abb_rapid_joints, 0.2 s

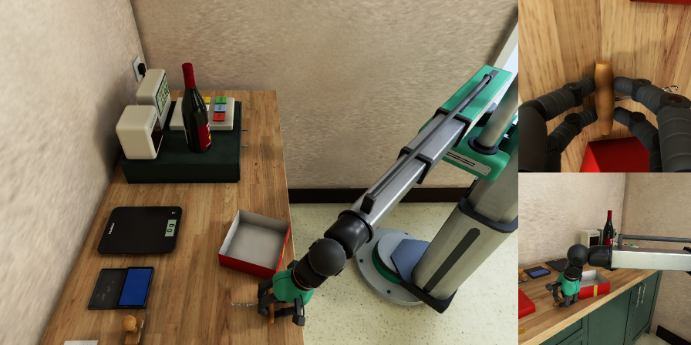R joints -90 211 245 -18 -73 47, 130 1009 27, 29 30 -91, 64 64 42, 15, tips 18 -15 145, 18 16 146, -18 15 146, -18 -15 145. Torso joints 831. Camera -72 1272 811, 49 -52 -70, -72 -69 1
MoveAbsJ [-89.5,210.9,244.5,-17.7,-72.5,47.2], vmax, fine, tool0;
g_MoveTo 14.6;
Set_thumb [18.4,-14.9,145.2];
Set_index [18.4,15.7,145.7];
Set_middle [-18.4,15.4,146.1];
Set_ring [-18.4,-15.0,145.1];
Set_torso [830.7];

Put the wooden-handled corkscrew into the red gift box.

MoveAbsJ [-91.2,198.3,231.8,-26.1,-67.0,51.5], vmax, fine, tool0;
g_MoveTo 0.1;
Set_thumb [18.4,-6.7,142.1];
Set_index [18.4,2.9,140.7];
Set_middle [-18.4,0.9,140.3];
Set_ring [-18.4,-2.1,140.0];
